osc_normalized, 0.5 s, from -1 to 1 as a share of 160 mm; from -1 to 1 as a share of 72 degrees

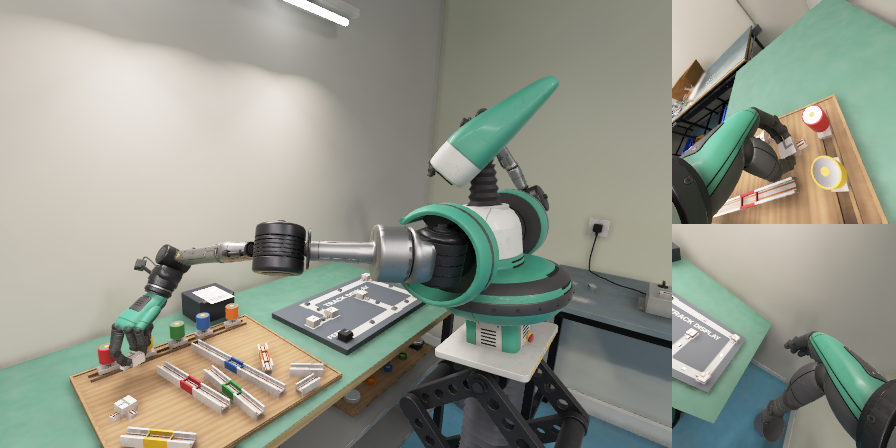R 329 -400 1266, 0 0 -100, 100 0 0, 96, tips 15 -12 123, 21 106 124, 4 106 125, -13 107 122, -28 104 102. L 569 578 886, -1 1 -100, 25 -97 -1, 23, tips 15 -29 124, 23 -68 125, 6 -67 124, -10 -42 56, -22 -42 51. Base. Camera -231 833 1351, 64 -74 -21, -75 -66 3

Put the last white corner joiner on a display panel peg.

[0.000, 0.000, 0.000, 0.000, 0.000, 0.000, -1.00, 0.000, 0.000, 0.000, 0.000, 0.000, 0.000, 0.000, 0.000, 0.000, 0.000, 0.000, 0.000, 0.000, 0.000, 0.000, -0.011, -0.407, 0.270, -0.002, -0.001, -0.348, 0.82, 0.000, 0.000, 0.000, 0.000, 0.000, 0.000, 0.000, 0.000, 0.000, 0.000, 0.000, 0.000, 0.000, 0.000, 0.000, 0.000, 0.000, 0.000]
